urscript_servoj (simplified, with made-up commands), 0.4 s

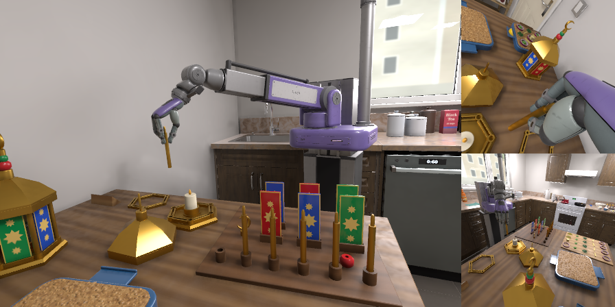R joints 20 99 152 -2 -62 4, 746 -243 1109, 0 0 -100, 92 -40 0, 0, tips 15 41 121, 21 62 123, 4 51 122, -12 51 120, -28 54 107. Torso joints 711. Base. Camera 1231 412 1200, -76 -62 -19, -62 78 -6
servoj([0.3484, 1.7290, 0.152, -0.0401, -1.0823, 0.0650])
rq_move(254)
set_thumb([0.015, 0.041, 0.121])
set_index([0.021, 0.062, 0.123])
set_middle([0.004, 0.051, 0.122])
set_ring([-0.012, 0.051, 0.120])
set_little([-0.028, 0.054, 0.107])
set_torso([0.711])
set_base([0.000, 0.000, 0.0000])

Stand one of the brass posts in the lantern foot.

servoj([0.3470, 1.7066, 0.149, -0.0427, -1.0561, 0.0677])
rq_move(255)
set_thumb([0.016, 0.050, 0.117])
set_index([0.021, 0.053, 0.121])
set_ring([-0.012, 0.052, 0.119])
set_little([-0.028, 0.055, 0.107])
set_base([0.000, 0.000, 0.0001])
